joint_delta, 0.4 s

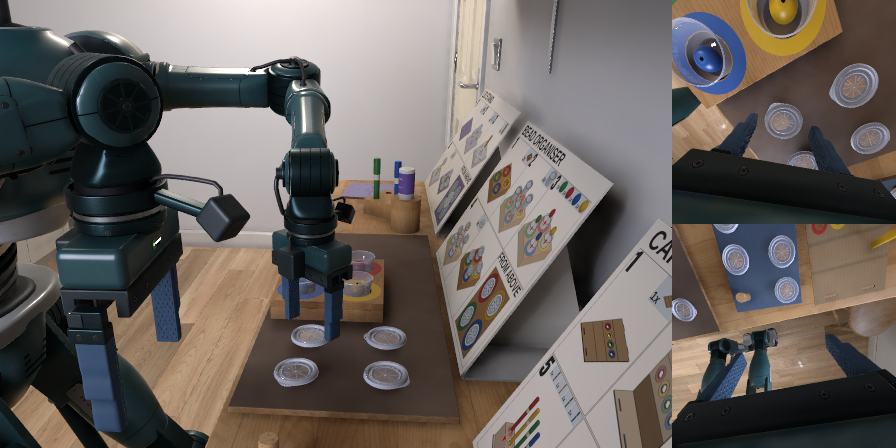R joints 112 85 -100 131 -81 97 -134, 315 -334 979, 1 1 -100, 0 -100 -1, 110. L joints 90 13 -104 95 -91 76 -49, 412 -7 847, -1 0 -100, 74 -67 -1, 71. Torso joints 358. Base. Camera 499 -728 1240, -7 94 -33, 100 7 0

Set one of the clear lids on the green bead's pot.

L480497486491481483500491
